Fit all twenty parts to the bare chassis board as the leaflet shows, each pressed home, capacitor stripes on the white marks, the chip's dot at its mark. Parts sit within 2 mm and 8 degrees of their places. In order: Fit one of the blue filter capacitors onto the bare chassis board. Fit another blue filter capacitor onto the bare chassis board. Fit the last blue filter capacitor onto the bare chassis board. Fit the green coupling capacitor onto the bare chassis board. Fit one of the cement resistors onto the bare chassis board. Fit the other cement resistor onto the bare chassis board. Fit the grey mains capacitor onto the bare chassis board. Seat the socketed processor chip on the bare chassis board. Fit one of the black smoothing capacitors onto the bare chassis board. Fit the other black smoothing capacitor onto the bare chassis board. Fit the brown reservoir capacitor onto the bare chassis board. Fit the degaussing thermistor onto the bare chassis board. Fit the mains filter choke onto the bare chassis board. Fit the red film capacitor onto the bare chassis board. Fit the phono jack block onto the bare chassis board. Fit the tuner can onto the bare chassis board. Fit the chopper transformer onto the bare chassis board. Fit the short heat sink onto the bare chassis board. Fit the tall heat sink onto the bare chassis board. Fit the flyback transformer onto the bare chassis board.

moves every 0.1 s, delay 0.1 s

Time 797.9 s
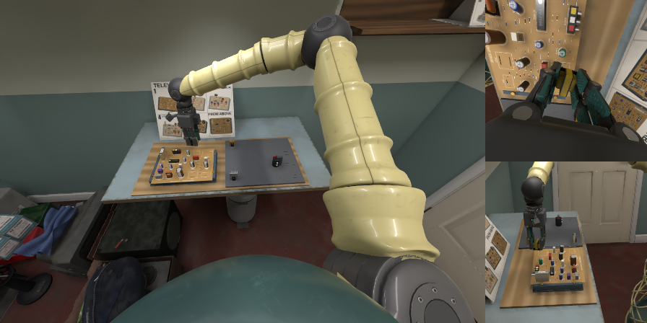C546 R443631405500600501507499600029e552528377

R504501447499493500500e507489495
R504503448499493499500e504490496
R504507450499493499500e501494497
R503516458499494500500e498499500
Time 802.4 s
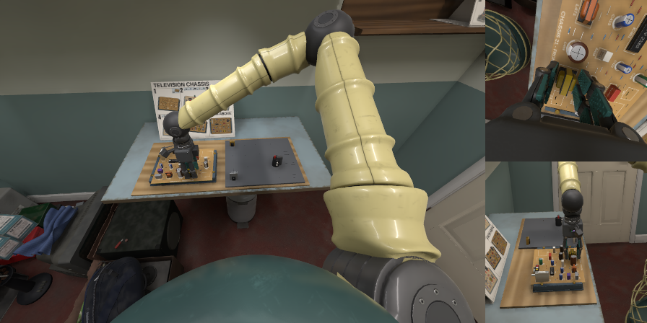C546 R445644374500600500493500600038e550528377

hold
R500494500
R500488500
R500483500
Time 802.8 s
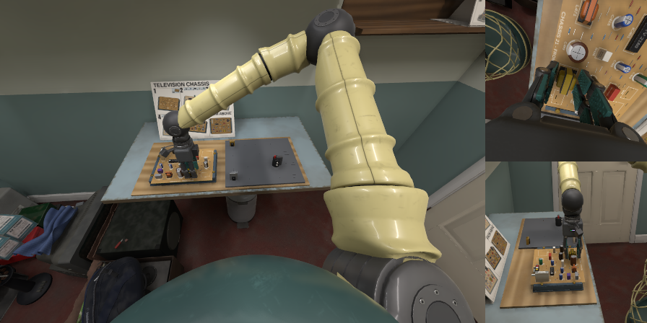C546 R445642374500600500493500600038e550527376

R501480501
R506475508e515493496
R513473517
R522481528
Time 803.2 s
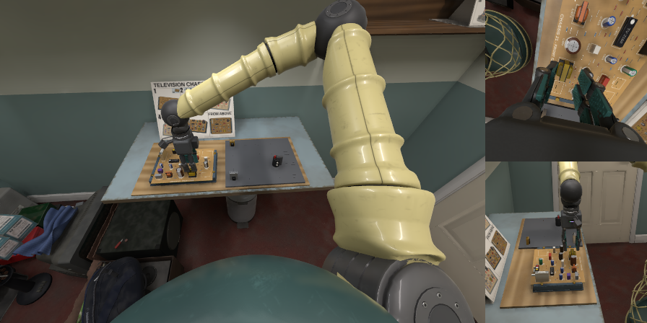C546 R447633376500600500493500600038e554523375

R527492535499500500497e530506499
R529501539e530512501
R530506541e527512501
R530507540e523512501
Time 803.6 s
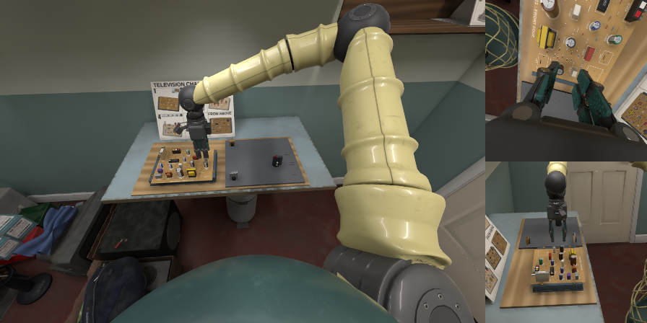C546 R460630393499600499493501600035e570526374

R529506539e523512500
R529507539e521512500
R530507539e519512500
R530507539e518510499
